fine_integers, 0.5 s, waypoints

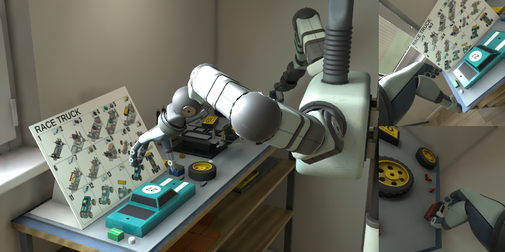R 304 -703 63, 0 0 -100, 70 -72 0, 21, tips 13 15 104, 13 62 105, 5 37 56, -9 34 51. L 444 256 214, 1 0 -100, -98 18 -1, 81, tips 13 10 103, 18 -89 104, 3 -89 105, -11 -90 102. Base. Camera -19 1421 772, 29 -89 -35, -95 -30 -1
30447,-70341,6331,29068,11842,43,2145,1279,1497,10434,1322,6151,10512,513,3653,5630,-866,3380,5052,44355,25634,21405,-20035,24112,-46,8060,1262,1028,10332,1775,-8898,10427,337,-8947,10526,-1057,-9014,10208,0,0,0

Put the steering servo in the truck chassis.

30447,-70285,9071,29063,11846,38,648,1462,3721,9851,1558,4038,9905,514,3755,5285,-868,3508,4760,44336,25701,21394,-20042,24121,-65,8060,1260,1027,10332,1776,-8898,10428,337,-8947,10526,-1057,-9014,10208,0,1,0
